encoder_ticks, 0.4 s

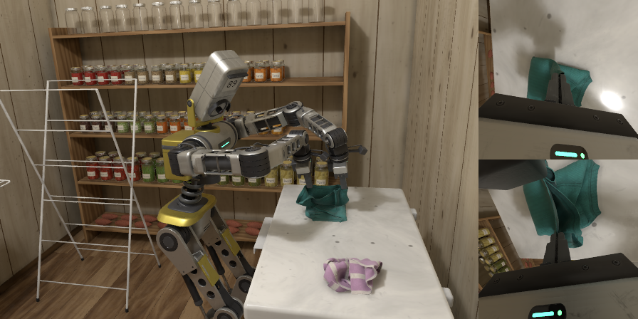R joints 97 18 -91 99 -87 70 -105, 429 55 968, 13 34 -93, 13 -94 -32, 2. L joints 107 3 -113 60 -80 91 59, 554 73 969, 11 31 -94, 14 -95 -29, 2. Torso joints 367. Base. Camera 724 -1401 1535, -35 89 -30, 93 36 -4
3156,2256,1016,3176,1055,2841,857,2,3270,2082,762,2727,1139,3083,2722,2,367,0,0,2048

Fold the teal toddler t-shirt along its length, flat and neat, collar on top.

3161,2250,1019,3175,1055,2843,863,5,3277,2094,764,2739,1140,3082,2723,5,367,0,0,2048
